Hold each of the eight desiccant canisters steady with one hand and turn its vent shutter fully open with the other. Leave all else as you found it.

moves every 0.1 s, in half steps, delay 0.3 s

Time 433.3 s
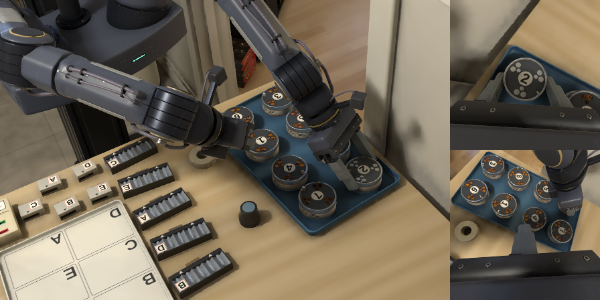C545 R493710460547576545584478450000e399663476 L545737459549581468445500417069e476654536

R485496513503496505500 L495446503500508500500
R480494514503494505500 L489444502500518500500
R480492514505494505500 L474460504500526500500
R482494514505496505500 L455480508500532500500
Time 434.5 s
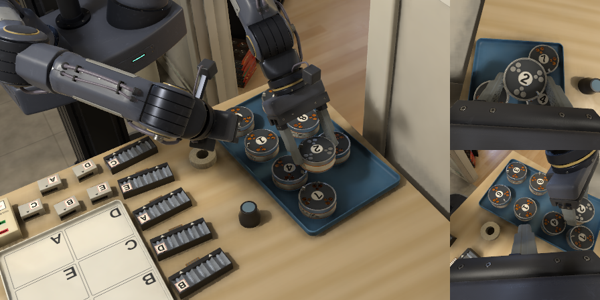C545 R485709466535576554590489457000e397661475 L523724462531581450414501449069e477632550

R482502514505494505500 L427500516500534500500
R482502514505494505500 L427500516500534500500
R482502514503496505500 L425500515502532500500
R480504514503496505500 L424500517500534500500
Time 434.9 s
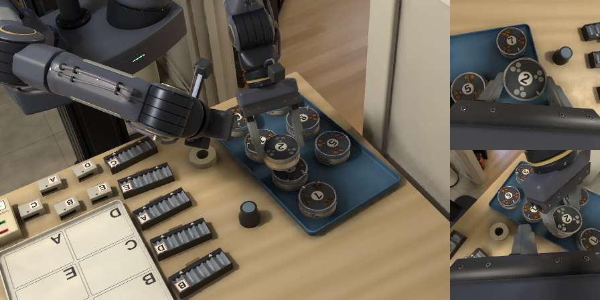C545 R481709469529575559592495461000e396661474 L504724466514581443403500476069e480627558

R480504514505494505500 L422502519500534502500
R482504514505494505500 L428502518500534502500
R485502513503496505500e501512494 L437502514500532500500
R485502511503496505500e501512496 L448500513500530500500
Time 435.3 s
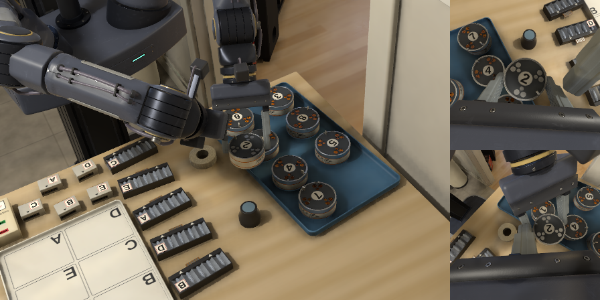C545 R477710472524575562593500464000e394660474 L488724469500581441400501501069e484626563

L468500507500518500500
hold
hold
L500498502
